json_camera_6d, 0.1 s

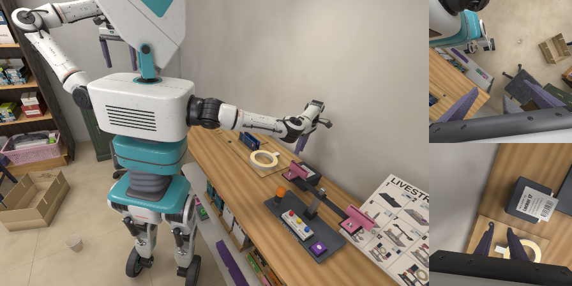R 471 41 1067, -7 83 55, -74 32 -59, 37. L -465 -384 960, -6 83 56, -98 -16 13, 128. Base. Camera 720, 6 -83 -56
{"right": {"position": [0.471, 0.041, 1.067], "rotation": [0.667, 0.453, -0.592, -0.742, 0.324, -0.587], "gripper": 0.037}, "left": {"position": [-0.465, -0.384, 0.960], "rotation": [-0.192, 0.541, -0.819, -0.979, -0.157, 0.126], "gripper": 0.128}, "base": [0.000, 0.000, 0.000]}

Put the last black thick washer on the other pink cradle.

{"right": {"position": [0.482, 0.051, 1.110], "rotation": [0.692, 0.436, -0.575, -0.719, 0.354, -0.598], "gripper": 0.037}, "left": {"position": [-0.465, -0.384, 0.961], "rotation": [-0.192, 0.540, -0.820, -0.979, -0.157, 0.126], "gripper": 0.128}, "base": [0.000, 0.000, 0.000]}
